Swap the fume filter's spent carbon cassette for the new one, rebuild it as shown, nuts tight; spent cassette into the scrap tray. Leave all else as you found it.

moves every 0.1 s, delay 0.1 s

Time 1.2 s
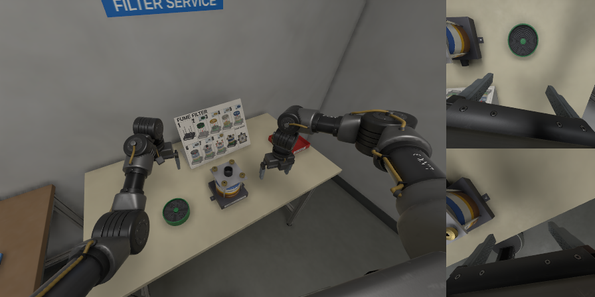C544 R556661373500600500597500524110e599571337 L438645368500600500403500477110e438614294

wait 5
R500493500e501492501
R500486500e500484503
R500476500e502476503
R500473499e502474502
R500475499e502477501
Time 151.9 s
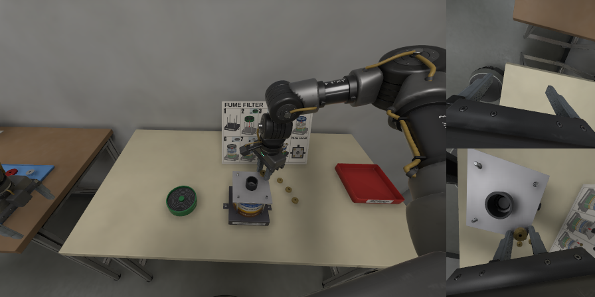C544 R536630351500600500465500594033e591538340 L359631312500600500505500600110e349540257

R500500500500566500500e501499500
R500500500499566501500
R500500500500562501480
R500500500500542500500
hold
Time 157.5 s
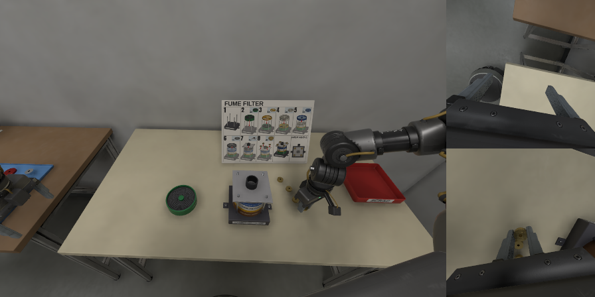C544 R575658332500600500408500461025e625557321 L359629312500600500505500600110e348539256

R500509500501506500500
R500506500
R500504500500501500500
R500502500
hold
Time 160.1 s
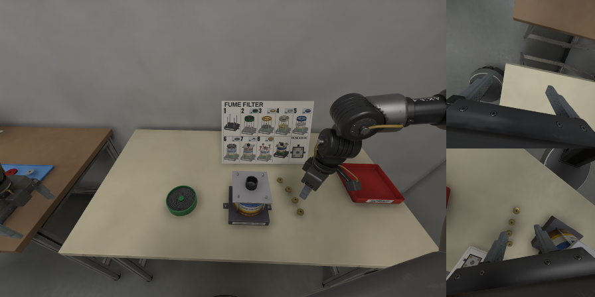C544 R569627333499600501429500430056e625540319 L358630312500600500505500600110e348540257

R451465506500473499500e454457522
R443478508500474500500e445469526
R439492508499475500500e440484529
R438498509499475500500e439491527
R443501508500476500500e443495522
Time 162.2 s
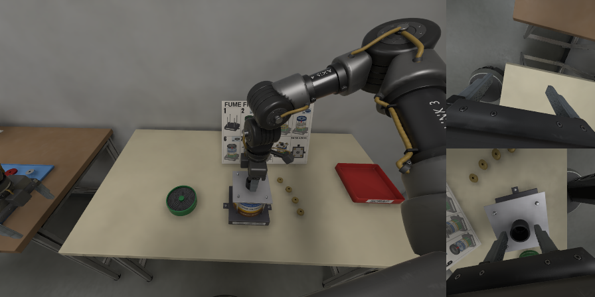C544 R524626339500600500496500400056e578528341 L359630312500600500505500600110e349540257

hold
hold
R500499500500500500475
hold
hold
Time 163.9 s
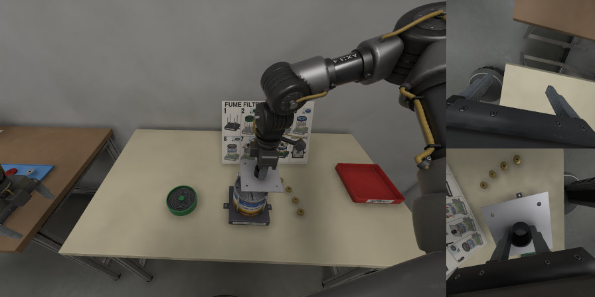C544 R532615343500600500497500400039e588522336 L359631312500600500505500600110e349540257

R560499523e549506480
R559499522501501500500e545507479
R559500523e542508478
R558502523e535509480
R558507523e530511482
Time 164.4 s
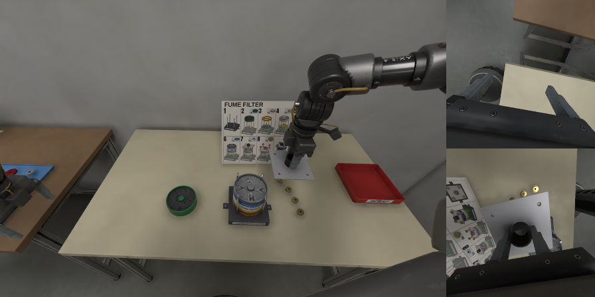C544 R560615354499600500496500400039e611525326 L358631312500600500505500600110e348540257

R555516522e523514487
R552526521
R545537518
R538546515e510532500
R528554511e507540503
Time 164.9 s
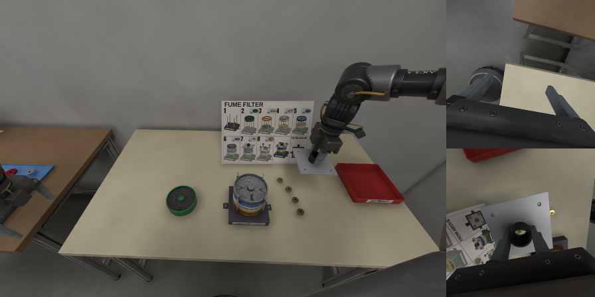C544 R586625364499600500496500400039e623533320 L358630312500600500505500600110e348540257

R520557508e501541506
R512556505
R506550503
R502539501
R500527501
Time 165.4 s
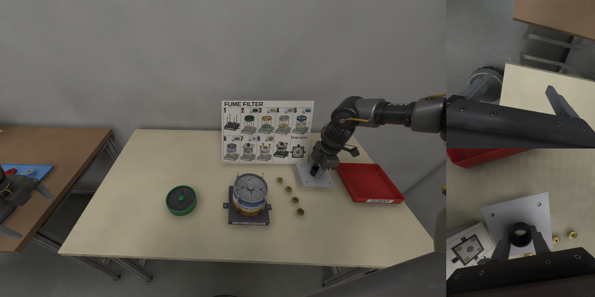C544 R596651368500600500496500400039e623550323 L358630312500600500505500600110e348540256

R498516500
R498511500
R499507500
R500504500
hold
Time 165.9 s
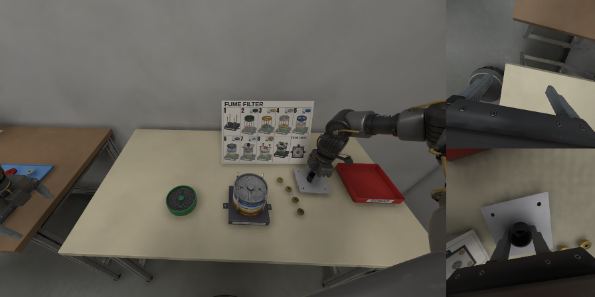C544 R597660368500600500496500400039e621555324 L358630312500600500505500600110e348540256

hold
hold
R499502500
R498506500
R499509500
R499508500500500500517
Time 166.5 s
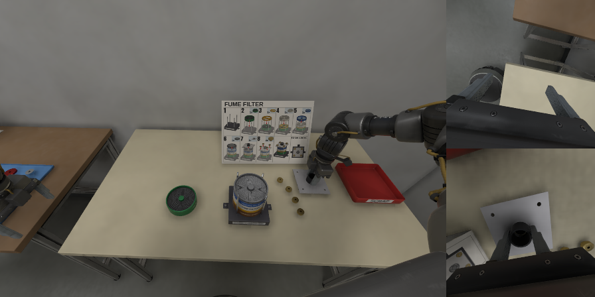C544 R596662368500600500496500400039e621556325 L358630312500600500505500600110e348540256

R500505499
hold
hold
R500500500
hold
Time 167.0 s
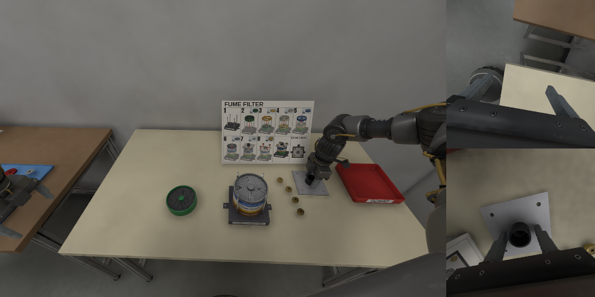C544 R596665368500600500496500400056e620558325 L359630312500600500505500600110e348540257

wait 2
R500493500
R500485500
R500478500
R500475499500500500480
R499468499
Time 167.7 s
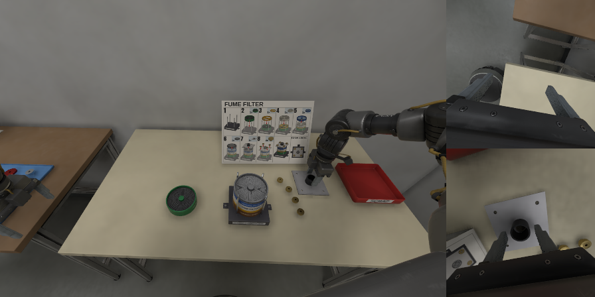C544 R596659368500600500496500400056e621555324 L359630312500600500505500600110e348540256

R496461499
R489453496
R481448492
R470449487e497472499
R460455484
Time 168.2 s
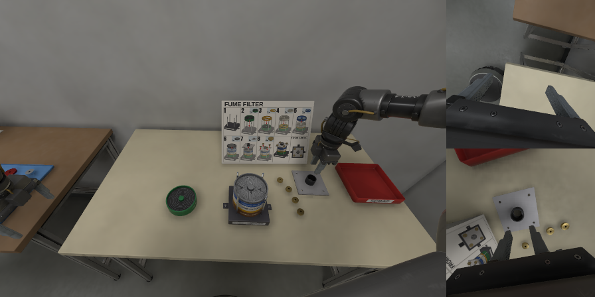C544 R591638366500600501496501400036e625546321 L358630312500600500505500600110e348540256

R451464481
R447473479
R442481477e471478517
R441487476e463478520
R440493475e460482521
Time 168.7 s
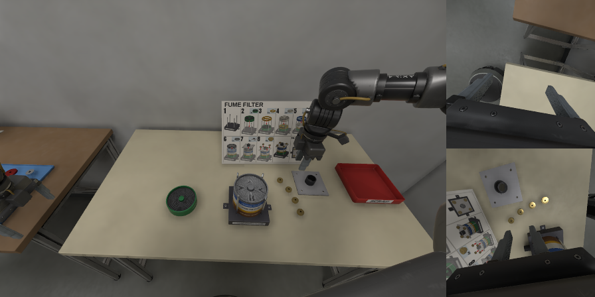C544 R567623357500600501496501400036e617535325 L358631312500600500505500600110e348540257

R439496475e457490522
R439499476e453493522
R441500477
R445502478
R451503480
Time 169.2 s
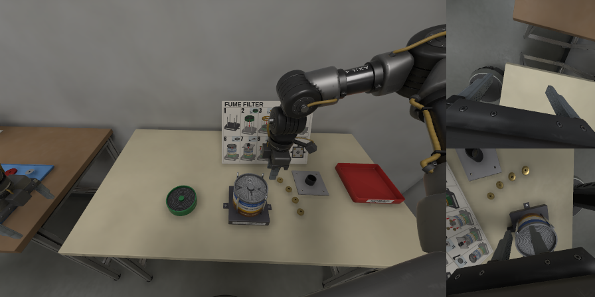C544 R538622345500600501496501400036e595529336 L359630312500600500505500600110e348540256

R463505484
R476507489
R488508495
R495509498
R499507499
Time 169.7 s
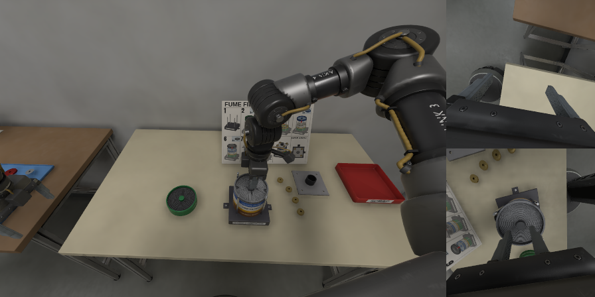C544 R524625340500600500496500400036e580530341 L359630312500600500505500600110e349540257

R500505500
hold
hold
hold
R501508500
R501515500
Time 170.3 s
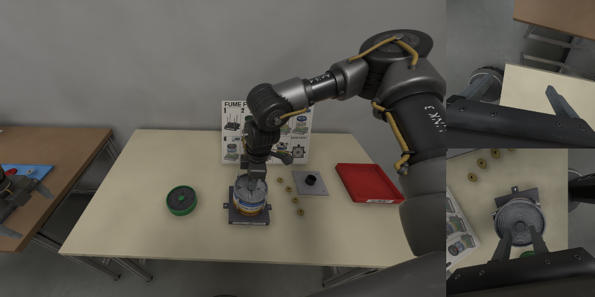C544 R524626339500600500496500400036e579532342 L359630312500600500505500600110e349540257

R501520500
R500517500e497510503
R500511500e498506502
R500504500500499500500e500502501
hold
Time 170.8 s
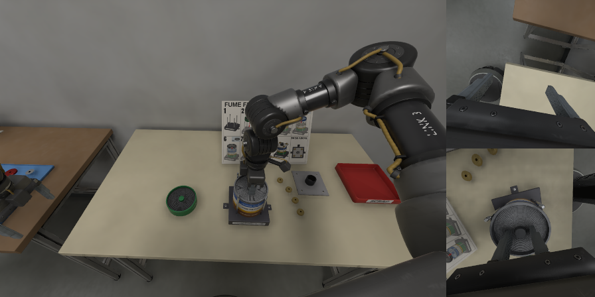C544 R524634339500600500496500400036e578537343 L359631312500600500505500600110e348540256

R500500500500500500476
hold
hold
hold
hold
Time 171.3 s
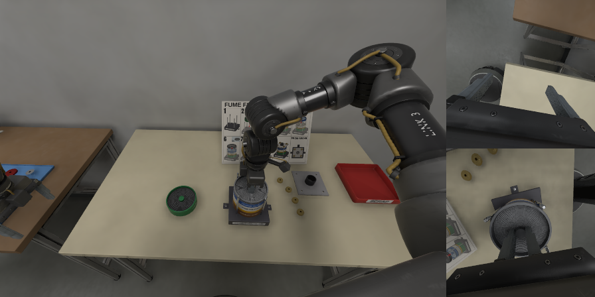C544 R524635340500600500496500400020e578538343 L359631312500600500505500600110e348540257

hold
R500488500500500500490
R500476500
R500465500
R499463500
R492469507e495476494
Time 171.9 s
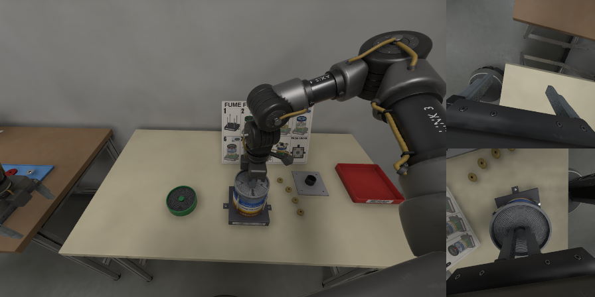C544 R524625340500600500496500400020e579533342 L359631312500600500505500600110e348540257

R483478515
R470488527
R461494534
R456499539
R455500539
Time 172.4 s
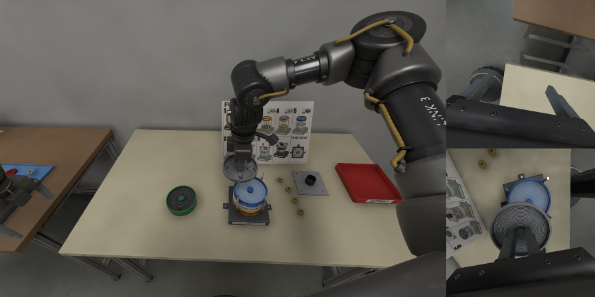C544 R512617350500600499496499400020e570526341 L359630312500600500505500600110e348540256

R455502540
R456506539
R461520535
R466535529
R476549522
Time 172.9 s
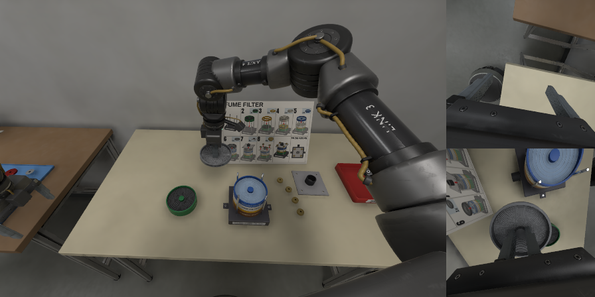C544 R491621369500600499496499400020e545531342 L359631312500600500505500600110e349540257

R483555516
R490559510
R493559507
R497554504
R499546502
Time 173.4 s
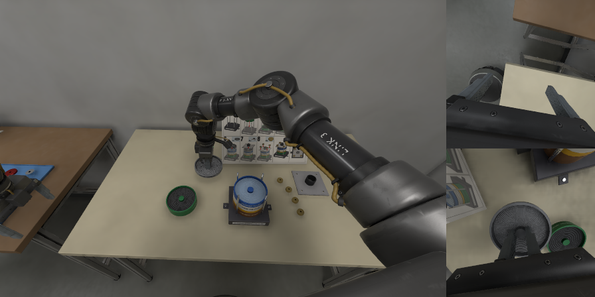C544 R484648375500600499496499400020e529551340 L359630312500600500505500600110e348540256

R500534501
R500524500
R501515500
R501510499
R500506500
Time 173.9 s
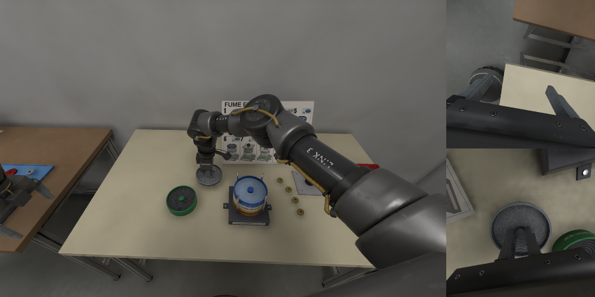C544 R484662375500600500496500400020e525563338 L359631312500600500505500600110e348540257

R500504500
hold
hold
hold
R500504500
R500508500
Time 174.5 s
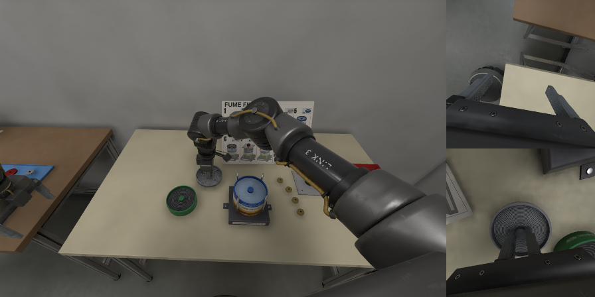C544 R484663375500600500496500400020e525564338 L359631312500600500505500600110e349540257

R500510500
R500509500500500500516
R500506500
hold
hold
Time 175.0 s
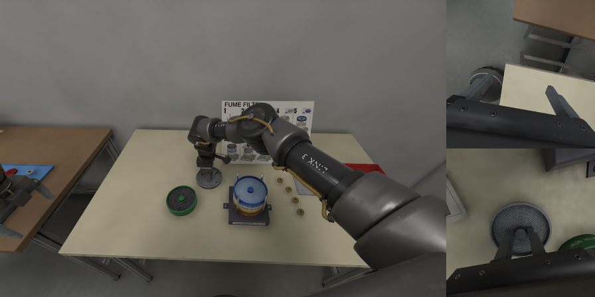C544 R483667375500600500496500400036e523568337 L359631312500600500505500600110e349540257

R501500500
hold
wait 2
R500490500
R500478500
R501461500e513473508
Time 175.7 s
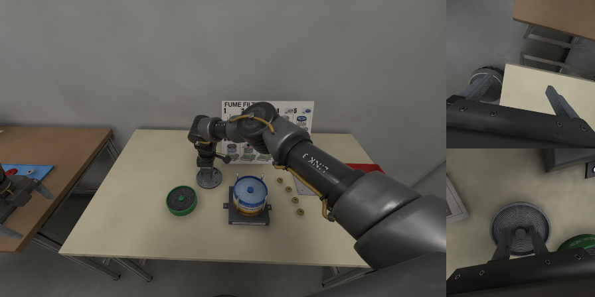C544 R484665375500600500496500400036e524567337 L359631312500600500505500600110e349540256

R503450498
R506441496
R509439492
R515441486
R521446481
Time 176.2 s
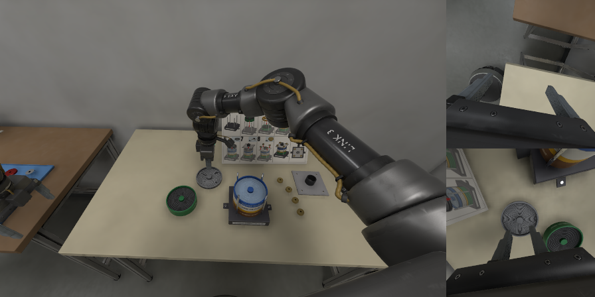C544 R486640373500600501496501400036e533549341 L359631312500600500505500600110e349540257

R531455474
R538465467e550463501
R544480462e552470499
R547491458
R548498457
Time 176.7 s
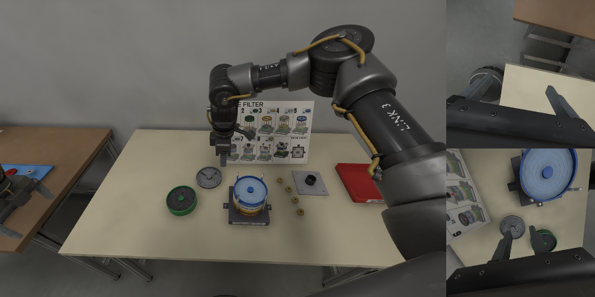C544 R502622359500600501496501400036e555531343 L359630312500600500505500600110e348540257

R547500458
R543505462
R536510468
R523515479
R512517489
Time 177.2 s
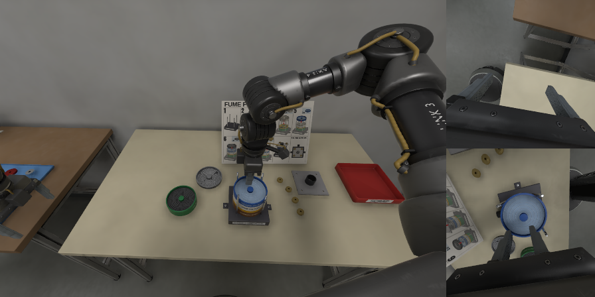C544 R522624341499600501496501400036e577530342 L358630312500600500505500600110e348540257

R504515497
R501511499
R500507500
R500504499
R500502500
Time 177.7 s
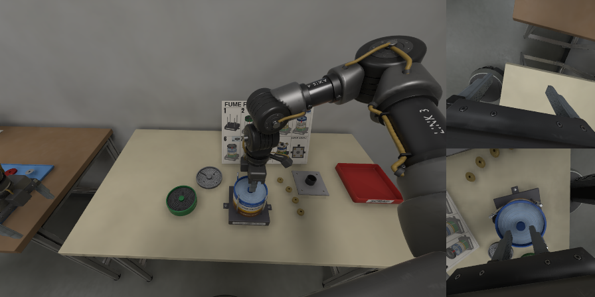C544 R524630340500600500496500400036e579535342 L359630312500600500505500600110e349540256

hold
hold
hold
R500508499
R500515499
R500520499
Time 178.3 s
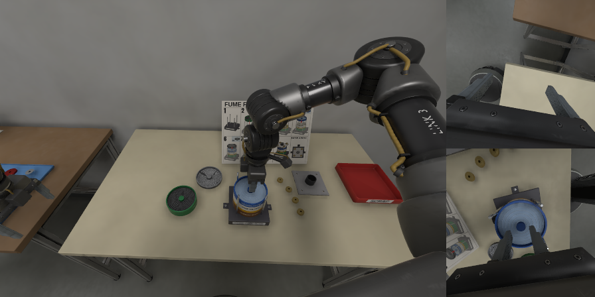C544 R524631340500600500496500400036e579536342 L359630312500600500505500600110e349540257

R499517500
R500511500
hold
hold
R500500499500500500476
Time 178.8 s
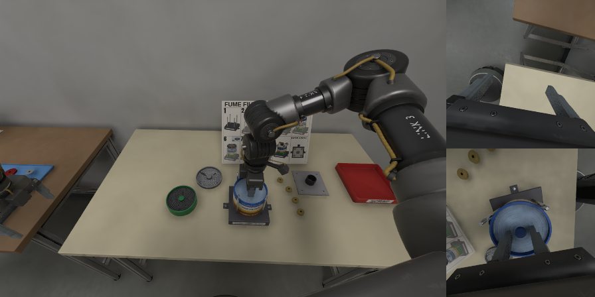C544 R524638339500600500496500400036e578541343 L359630312500600500505500600110e349540256

R500500500
hold
hold
hold
hold
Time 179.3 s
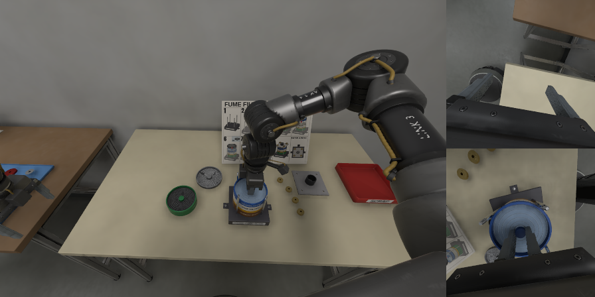C544 R524638340500600500496500400020e578541343 L359630312500600500505500600110e348540256

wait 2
R500492500500500500490
R500482500e501483497
R500470500
R501463499
R501462499
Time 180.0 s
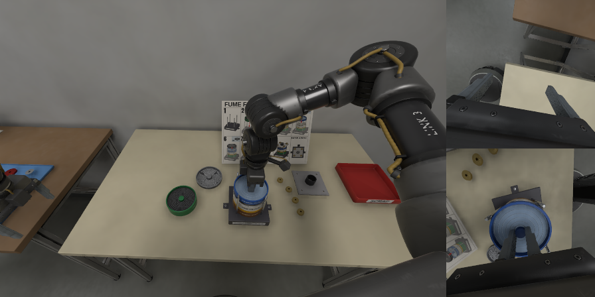C544 R523632340500600500496500400020e578536342 L359630312500600500505500600110e348540256

R498466501
R490473509
R480479518
R467488529
R458495537
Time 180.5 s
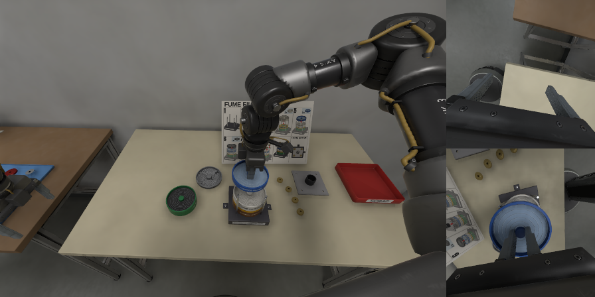C544 R520617343500600500496500400019e577526340 L358630312500600500505500600110e348540257

R453499541e449501504
R451501543e445501501
R452506543e442506499
R454513540e442517498
R461529534e447527498
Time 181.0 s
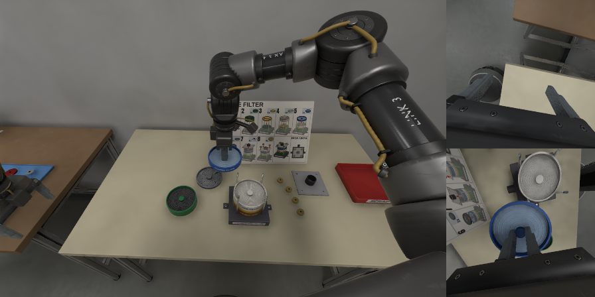C544 R499616362500600499496499400019e553526341 L359631312500600500505500600110e349540257

R470545527e454539499
R480557520e467545500
R487561513e474546499
R493560507
R496554504
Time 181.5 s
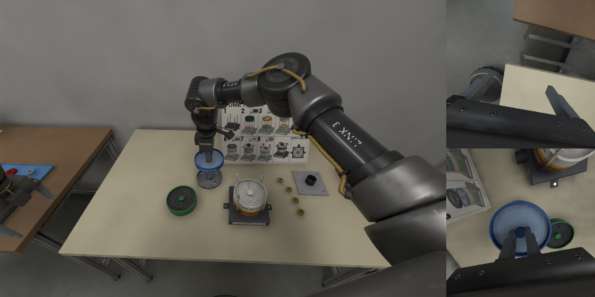C544 R485637374500600499496499400019e532544340 L359631312500600500505500600110e349540256

R498542502
R500530501
R500519500
R501512500
R501508499
